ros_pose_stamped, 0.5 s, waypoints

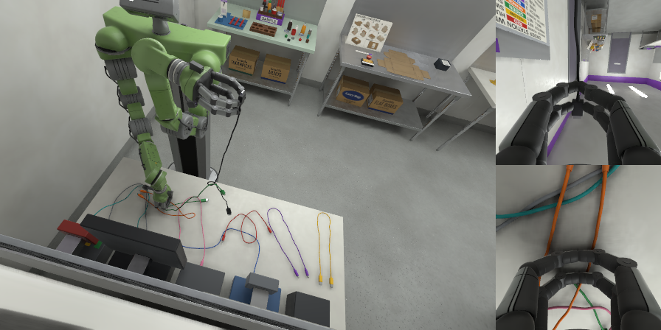R 453 101 0, 0 0 -100, -100 -4 0, 0, tips 18 -4 131, 18 5 131, -18 5 131, -18 -4 131. L 453 410 751, 21 97 -13, -98 21 0, 0, tips 19 4 146, 18 -5 146, -18 -15 145, -18 14 146. Base. Camera 895 489 1124, -59 -2 -81, -22 96 14
right_pose: {position: {x: 0.4527, y: 0.1008, z: -0.0004}, orientation: {x: -0.720, y: 0.694, z: 0.001, w: 0.002}}
right_gripper: {position: 0.0000}
right_thumb: {thumb_x: 0.0179, thumb_y: -0.0041, thumb_z: 0.1308}
right_index: {index_x: 0.0184, index_y: 0.0047, index_z: 0.1310}
right_middle: {middle_x: -0.0184, middle_y: 0.0052, middle_z: 0.1310}
right_ring: {ring_x: -0.0184, ring_y: -0.0041, ring_z: 0.1313}
left_pose: {position: {x: 0.4532, y: 0.4103, z: 0.7513}, orientation: {x: -0.471, y: 0.586, z: 0.414, w: 0.513}}
left_gripper: {position: 0.0000}
left_thumb: {thumb_x: 0.0187, thumb_y: 0.0039, thumb_z: 0.1460}
left_index: {index_x: 0.0184, index_y: -0.0045, index_z: 0.1464}
left_middle: {middle_x: -0.0184, middle_y: -0.0149, middle_z: 0.1454}
left_ring: {ring_x: -0.0184, ring_y: 0.0137, ring_z: 0.1457}
base: {forward: 0.0000, left: 0.0000, turn_left: 0.000}

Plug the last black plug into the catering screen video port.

right_pose: {position: {x: 0.4521, y: 0.1004, z: -0.0023}, orientation: {x: -0.719, y: 0.695, z: 0.000, w: 0.001}}
right_thumb: {thumb_x: 0.0182, thumb_y: 0.0187, thumb_z: 0.1091}
right_index: {index_x: 0.0184, index_y: -0.0301, index_z: 0.0962}
right_middle: {middle_x: -0.0184, middle_y: -0.0297, middle_z: 0.0956}
right_ring: {ring_x: -0.0184, ring_y: 0.0302, ring_z: 0.0951}
left_pose: {position: {x: 0.4604, y: 0.4158, z: 0.8213}, orientation: {x: -0.465, y: 0.574, z: 0.424, w: 0.524}}
left_thumb: {thumb_x: 0.0188, thumb_y: -0.0345, thumb_z: 0.1155}
left_index: {index_x: 0.0184, index_y: 0.0458, index_z: 0.0959}
left_middle: {middle_x: -0.0184, middle_y: 0.0359, middle_z: 0.1039}
left_ring: {ring_x: -0.0184, ring_y: -0.0372, ring_z: 0.1025}
base: {forward: 0.0001, left: 0.0000, turn_left: 0.000}
